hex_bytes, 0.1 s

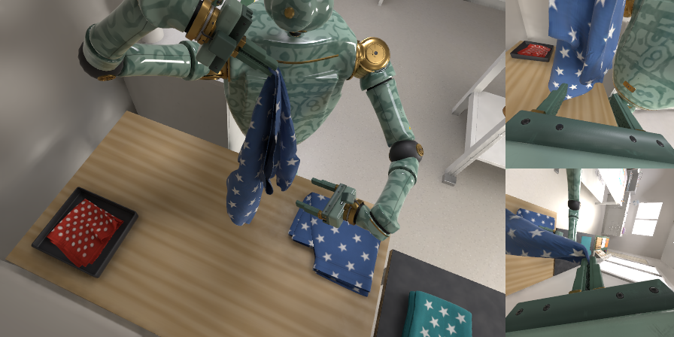R 50 404 452, 85 50 -15, 52 -84 18, 3. L 200 814 396, -76 35 54, 58 -1 82, 79. Base. Camera 1090, 4 86 50, 100 -5 0

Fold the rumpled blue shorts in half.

800800800800800800F9F8008078177F680B80248B800800800
